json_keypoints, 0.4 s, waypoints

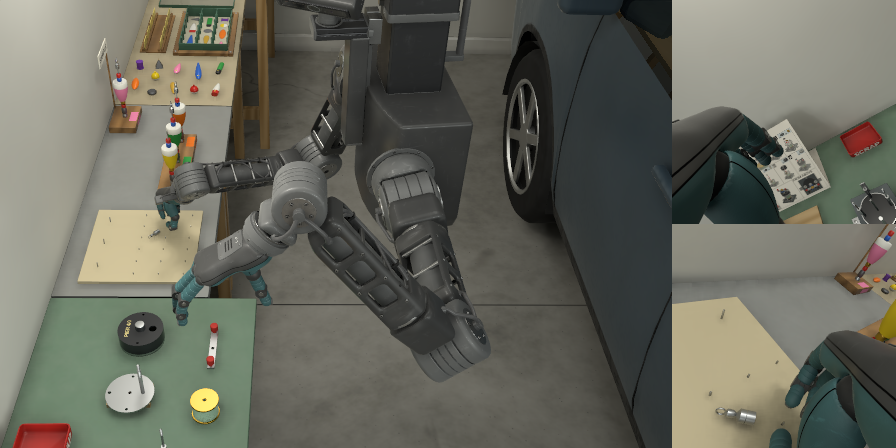R 521 -267 35, 12 5 -99, 39 -92 0, 11, tips 17 28 107, 18 65 107, 7 43 74, -10 41 66. L 382 529 552, 0 0 -100, -100 0 0, 96, tips 15 12 123, 21 -106 124, 4 -106 125, -13 -107 122. Base. Camera 375 1339 1389, -14 -75 -65, -99 15 4
{"right": {"points": [506.1, -273.3, 153.7, 514.5, -252.5, 34.8, 526.7, -281.2, 34.7], "thumb": [17.4, 28.1, 106.7], "index": [17.5, 65.4, 107.4], "middle": [6.7, 43.2, 74.2], "ring": [-10.1, 40.5, 66.0]}, "left": {"points": [382.1, 528.9, 671.7, 324.1, 529.1, 551.7, 440.1, 529.0, 551.7], "thumb": [15.0, 12.0, 123.1], "index": [21.1, -105.6, 124.2], "middle": [4.0, -106.2, 125.3], "ring": [-12.6, -106.9, 121.5]}, "base": [0.0, 0.0, 0.000]}

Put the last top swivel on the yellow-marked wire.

{"right": {"points": [530.7, -263.3, 127.0, 539.3, -242.7, 8.1, 551.1, -271.2, 8.0], "thumb": [18.1, 28.4, 106.1], "index": [17.5, 65.4, 107.3], "middle": [6.7, 43.2, 74.3], "ring": [-10.1, 40.5, 66.1]}, "left": {"points": [381.9, 528.9, 671.4, 323.9, 529.0, 551.4, 439.9, 528.9, 551.4]}}
